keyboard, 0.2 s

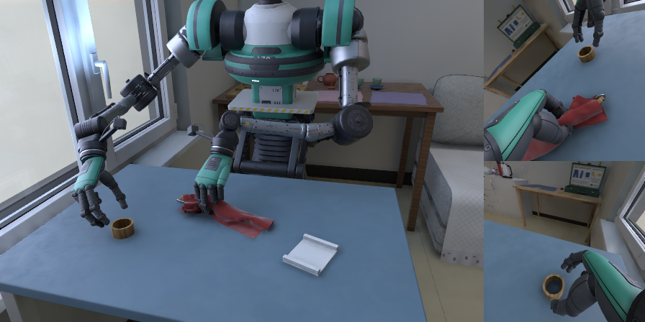R -314 424 723, 46 88 -15, -30 -1 -95, 63, tips 15 8 124, 24 85 125, 7 85 126, -10 40 65, -22 39 57. L -99 460 794, -1 100 1, 42 -1 91, 4, tips 15 -32 125, 25 -52 126, 6 -51 127, -10 -43 56, -22 -42 50. Base. Camera 478, -1 39 92, 100 3 0

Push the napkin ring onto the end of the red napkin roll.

R> d3 r10 w11 k1 l4 x6 thumb 1 6 0 index -1 -3 0 middle 0 -3 -1 little 1 0 2 L> r8 s2 i1 q1 j3 x4
